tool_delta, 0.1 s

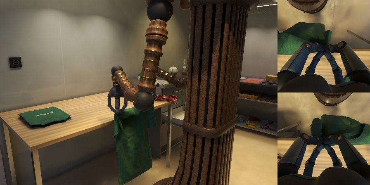R 68 419 1545, 0 100 0, -100 0 -3, 12, tips 0 -16 174, 11 0 172, -1 15 173, -13 0 172. L -147 435 1316, 0 100 0, 3 0 -100, 7, tips 0 14 174, 12 1 173, 0 -13 173, -13 0 173. Base. Camera 1319, 0 22 98, 100 0 0

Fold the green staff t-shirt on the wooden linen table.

R500500500500500500488t500521486i472500478m501471478r528500479 L500500500500500500493t500479485i470499475m500531475r532500475 B551501500
